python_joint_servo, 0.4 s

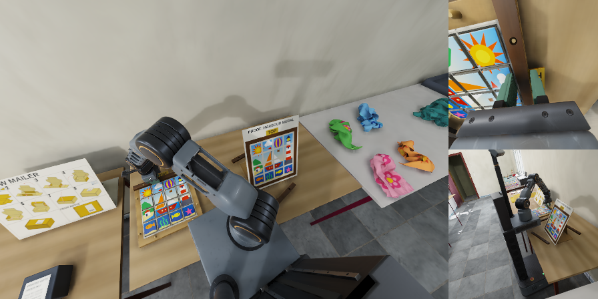R joints -33 49 91 0 39 -51, 480 277 48, 0 0 -100, 100 -9 0, 27. Torso joints 584. Base. Camera 5 131 753, 53 -29 -80, -48 -88 0
arm.servo_j([-0.584, 0.863, 1.592, -0.007, 0.686, -0.895])
arm.gripper.move(0.027)
torso.move(0.584)
base.move(0.000, 0.000, 0.000)

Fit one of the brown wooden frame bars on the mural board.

arm.servo_j([-0.559, 0.822, 1.639, -0.008, 0.679, -0.920])
